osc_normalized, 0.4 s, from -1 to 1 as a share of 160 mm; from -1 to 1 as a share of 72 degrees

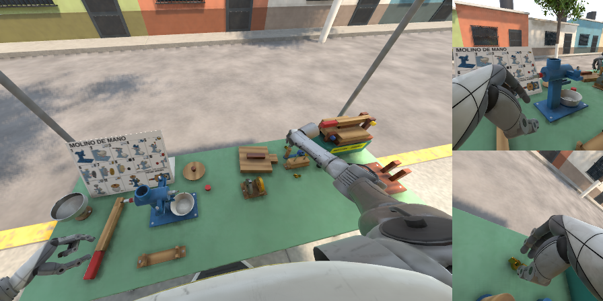R 713 -555 45, 0 -1 -100, 95 -30 0, 22, tips 15 31 134, 26 70 135, 7 70 135, -11 44 72. L 305 422 162, 17 -67 -72, -93 13 -34, 20, tips 14 -25 134, 17 -76 135, 7 -47 80, -10 -43 71. Base. Head -12 49. Camera 130 -15 758, 64 -13 -75, -20 -98 0

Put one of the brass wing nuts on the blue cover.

[-0.002, 0.004, -0.114, 0.001, 0.000, 0.002, 0.58, 0.000, 0.000, 0.000, 0.000, 0.000, 0.000, 0.000, 0.000, 0.000, 0.000, 0.000, 0.000, 0.000, 0.000, 0.000, 0.000, 0.000, 0.000, 0.62, 0.000, 0.000, 0.000, 0.000, 0.000, 0.000, 0.000, 0.000, 0.000, 0.000, 0.000, 0.000, 0.000, 0.000, 0.000, 0.000, 0.000]
